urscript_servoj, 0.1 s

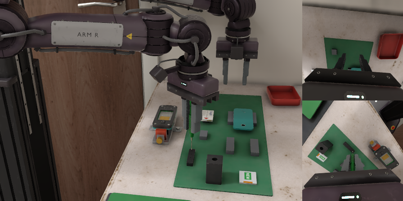R joints -7 2 -26 94 15 -86 -40, 380 -87 76, 0 0 -100, -78 63 0, 13. L joints 8 6 0 76 -46 -82 -45, 470 215 65, 0 0 -100, 100 1 0, 42. Torso joints 889. Base. Camera 464 -847 496, -20 88 -42, 98 21 -4
servoj([-0.1244, 0.0383, -0.4540, 1.6390, 0.2622, -1.5065, -0.6964]) # right
rq_move(225) # right
servoj([0.1457, 0.1077, -0.0004, 1.3228, -0.8020, -1.4239, -0.7830]) # left
rq_move(158) # left
set_torso([0.889])
set_base([0.000, 0.000, 0.0000])

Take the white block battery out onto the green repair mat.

servoj([-0.1217, 0.0301, -0.4638, 1.6261, 0.3370, -1.4984, -0.5962]) # right
rq_move(254) # right
set_base([0.000, 0.000, 0.0001])
